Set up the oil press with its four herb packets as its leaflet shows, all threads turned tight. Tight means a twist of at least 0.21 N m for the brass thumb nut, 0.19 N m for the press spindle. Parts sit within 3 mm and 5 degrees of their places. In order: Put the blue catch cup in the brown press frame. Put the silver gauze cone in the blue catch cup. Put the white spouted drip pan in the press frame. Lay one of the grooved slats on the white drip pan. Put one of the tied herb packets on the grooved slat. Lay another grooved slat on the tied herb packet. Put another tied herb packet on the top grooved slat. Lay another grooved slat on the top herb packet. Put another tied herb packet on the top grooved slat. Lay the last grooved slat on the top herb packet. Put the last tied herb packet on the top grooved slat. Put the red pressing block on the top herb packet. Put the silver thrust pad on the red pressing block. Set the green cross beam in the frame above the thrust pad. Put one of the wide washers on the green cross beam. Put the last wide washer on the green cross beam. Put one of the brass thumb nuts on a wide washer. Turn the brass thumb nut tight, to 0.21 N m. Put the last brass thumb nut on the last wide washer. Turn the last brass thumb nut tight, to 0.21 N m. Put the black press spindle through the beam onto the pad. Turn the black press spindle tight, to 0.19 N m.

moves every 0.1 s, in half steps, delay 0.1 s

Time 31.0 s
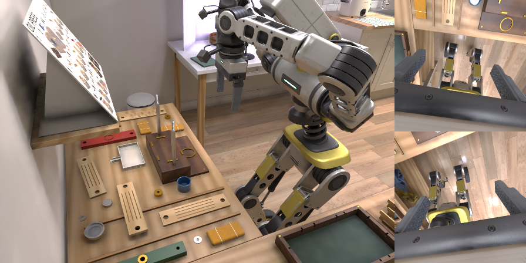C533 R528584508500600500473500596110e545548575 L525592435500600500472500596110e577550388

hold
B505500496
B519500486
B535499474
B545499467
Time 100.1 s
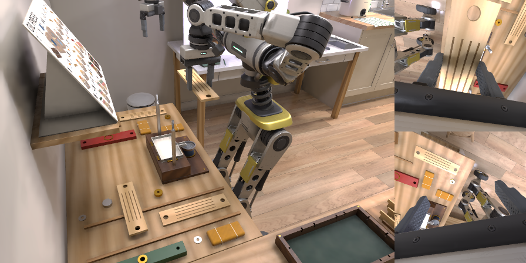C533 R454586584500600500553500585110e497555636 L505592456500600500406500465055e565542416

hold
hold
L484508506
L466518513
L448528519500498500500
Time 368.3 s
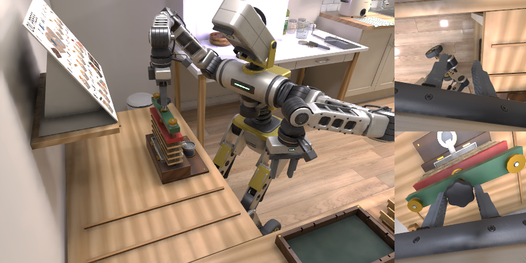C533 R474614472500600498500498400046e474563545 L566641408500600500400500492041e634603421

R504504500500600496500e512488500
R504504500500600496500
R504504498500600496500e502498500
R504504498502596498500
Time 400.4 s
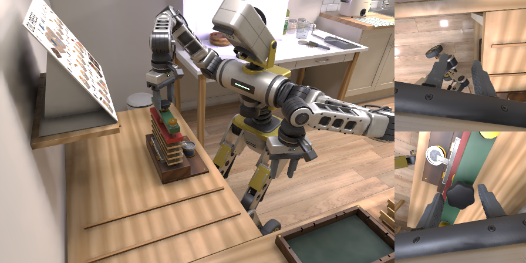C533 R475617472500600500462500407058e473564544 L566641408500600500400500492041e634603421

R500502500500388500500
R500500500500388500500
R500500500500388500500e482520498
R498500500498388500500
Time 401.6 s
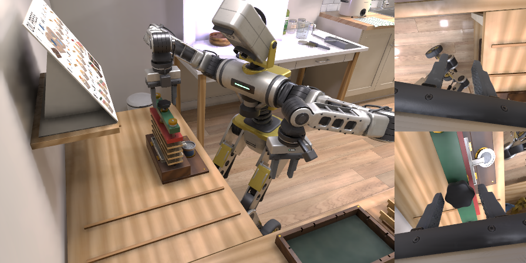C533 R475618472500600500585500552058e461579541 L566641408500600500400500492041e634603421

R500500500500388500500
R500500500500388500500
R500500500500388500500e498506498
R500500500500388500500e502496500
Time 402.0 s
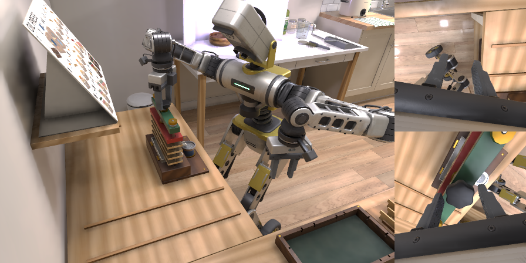C533 R475617472500600500529500596058e460582540 L566641408500600500400500492041e634603421

R500500500500394500500
R502500500500422500500
R500500500500454500483e500498500
R500500500500480500500
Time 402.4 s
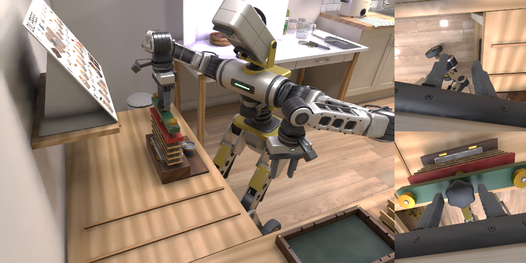C533 R475618472500600500457500591058e459583540 L566640408500600500400500492041e634603421

R500500498500494500500
hold
R500500498500500500493
R500500498500500500504
hold
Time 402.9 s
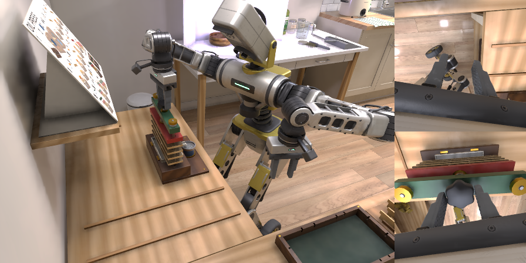C533 R475618473500600500449500586047e460582540 L566641408500600500400500492041e634603421

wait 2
R500500498500544500500
R500500498500588500500e508482508
R500500498500606500500
R500500500500606500500
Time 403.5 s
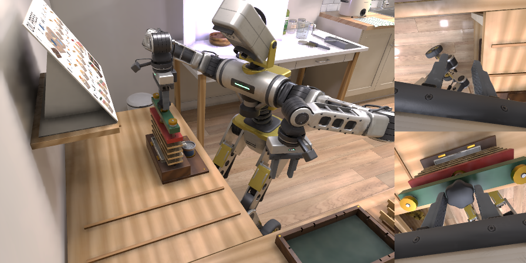C533 R475618472500600500478500597047e460581541 L566641408500600500400500492041e634603421

R500500500500606500500
R500500500500606500500e512478508
R500500500500606500500
R502500500500606500500
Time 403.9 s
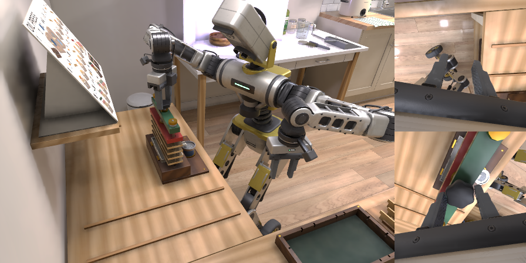C533 R475618472501600500562500579047e463576543 L566641408500600500400500492041e634603421

R502500500502606500500
R502500502502604500500e518476504
R502500502500604500500
R502500502500606500500
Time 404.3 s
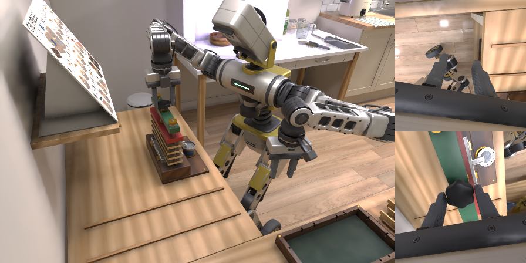C533 R474618472500600500598500522047e465573543 L566641408500600500400500492041e634603421

R502500502502606500500
R502500502502606500500e522474501
R504500502500606500500
R504500502500606500500
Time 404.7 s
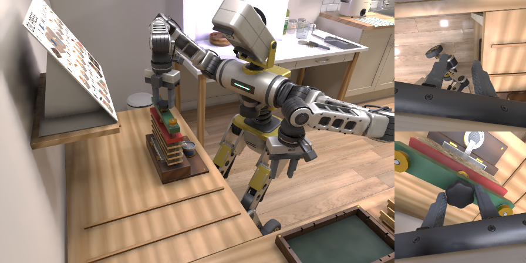C533 R474618472500600500579500438047e470566545 L566640408500600500400500492041e634603421

R504500502502604498500
R504500500502600498500e526476499
R504500500500584498500
R504500500500568500500e512492500
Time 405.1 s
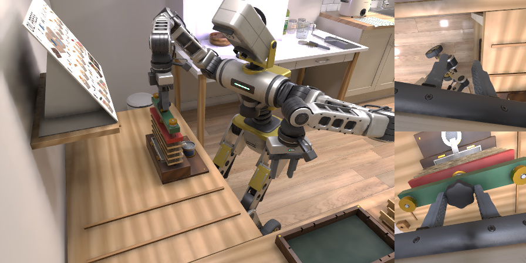C533 R474618472500600500523500403047e474563545 L566640408500600500400500492041e634603421

R502500500500560500500e502500500
R500500500500558500500
R500500500500558500500e504496500
R500500500500556500500e498502498
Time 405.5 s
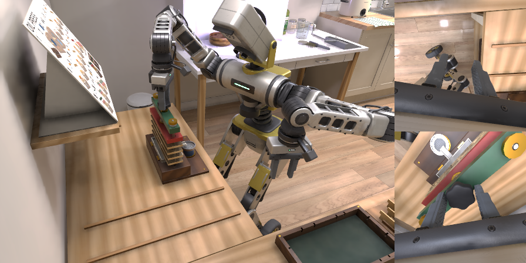C533 R475618472500600500473500404048e476561545 L566641408500600500400500492041e634603421

R500500500500536500500
hold
hold
R500500502502502500512
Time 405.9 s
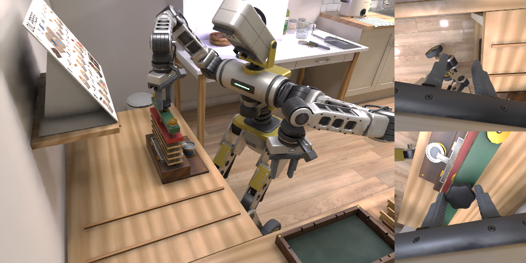C533 R475618472500600500454500411047e475562545 L566641408500600500400500492041e634603421

hold
R500500500
hold
hold
hold
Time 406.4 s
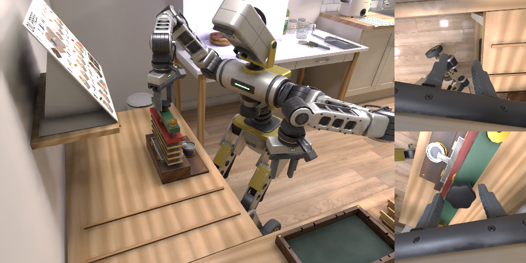C533 R475618472500600500453500412059e476562544 L566641408500600500400500492041e634603421

R500484500
R498468500
R496468506498498500500
R494476514500496500500
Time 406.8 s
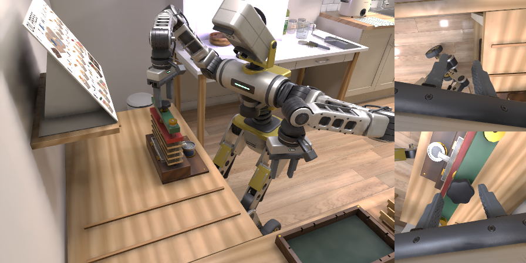C533 R474614473500600500453500412059e476561544 L566641408500600500400500492041e634603421

R489476522500492500500
R483474528500488500500
R481478533500488500500
R481484535500486500500
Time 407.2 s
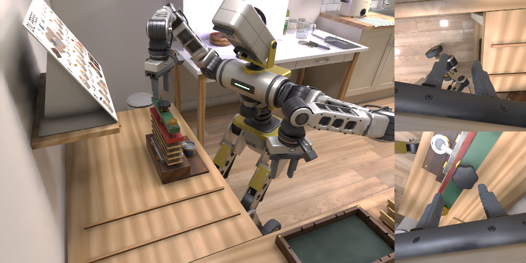C533 R471608479500600500460500408059e475560550 L566641408500600500400500492041e634603421

R473492551500472500500
R462498569500458500500
R460506573500456500500
R466512563500460500500
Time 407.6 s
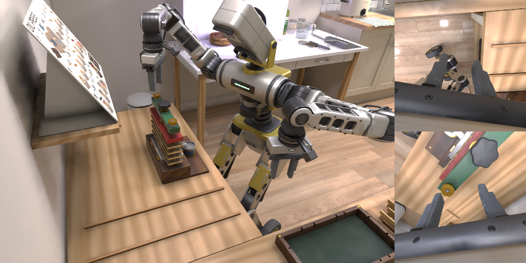C533 R464607492500600500486500401059e469564563 L566640408500600500400500492041e634603421

R475512545500470500500
R481512533502476500500
R479516541502470500500
R470522559500460500500
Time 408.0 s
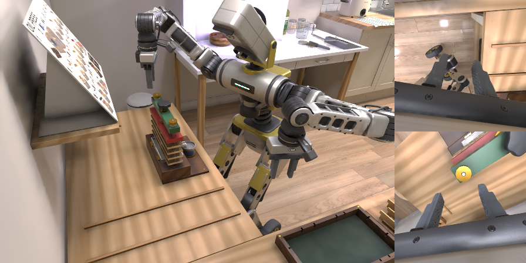C533 R459610501500600500508500400059e465569572 L566641408500600500400500492041e634603421

R462532575500452500500e480542571
R458538581500448500500e484548572
R464538571500452500500
R472534559500462500500
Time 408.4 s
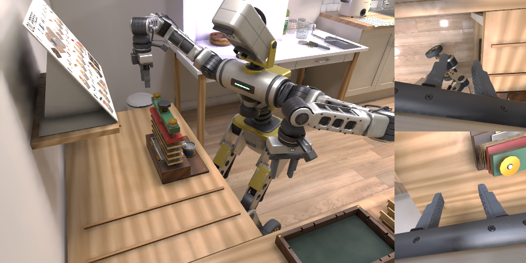C533 R451617515500600499540499408059e462576583 L566641408500600500400500492041e634603421

R481526543502474500500
R487520532502480500500
R485524536500476500500
R479532547500470500500
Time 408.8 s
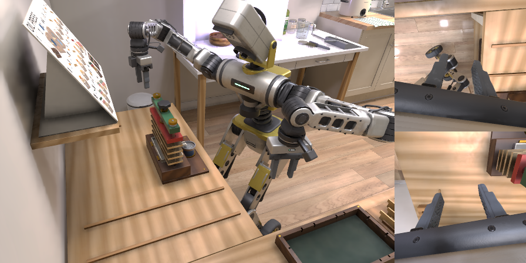C533 R447623525500600500560500420059e460587594 L566641408500600500400500492041e634603421

R479530547500472500500
R485522534500480500500
R492512518500490502500
hold
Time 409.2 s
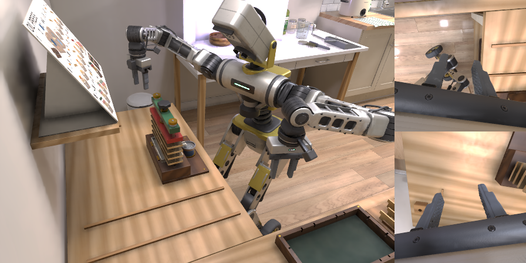C533 R443629533500600500571500430059e460594600 L566641408500600500400500492041e634603421

R500498500500500500500
R500498498
hold
hold
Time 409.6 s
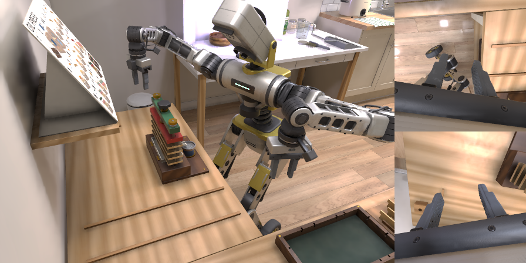C533 R443628533500600500572500430059e460594600 L566641408500600500400500492041e634603421

hold
hold
hold
hold
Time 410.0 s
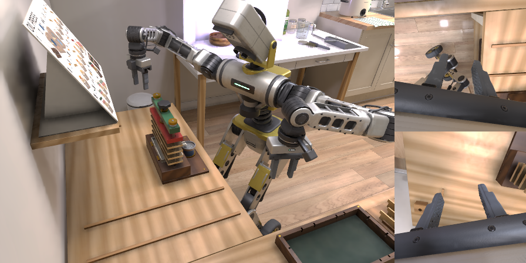C533 R443628533500600500571500430059e460594600 L566641408500600500400500492041e634603421

hold
hold
hold
hold
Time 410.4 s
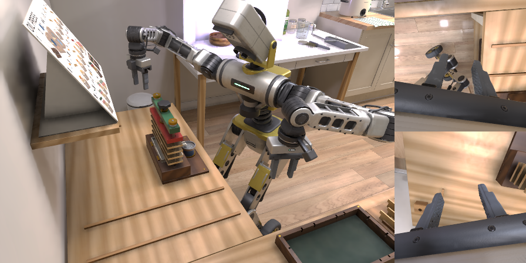C533 R443628533500600500571500430059e460594600 L566641408500600500400500492041e634603421

done
